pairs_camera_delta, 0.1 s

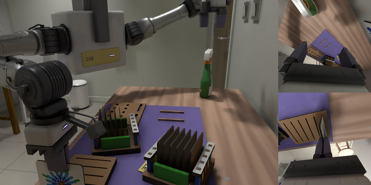R -166 146 450, 3 95 31, -19 31 -93, 2. L 313 -294 945, 3 95 32, 39 28 -88, 94. Base. Camera 413, -3 -95 -32

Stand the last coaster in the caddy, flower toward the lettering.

R: position x=+9 y=-40 z=+11 rotation rx=+1.0 ry=+8.1 rz=+2.7 grip=-2 | L: position x=+0 y=+0 z=+0 | base forward=+0 left=+0 turn_left=+0.0
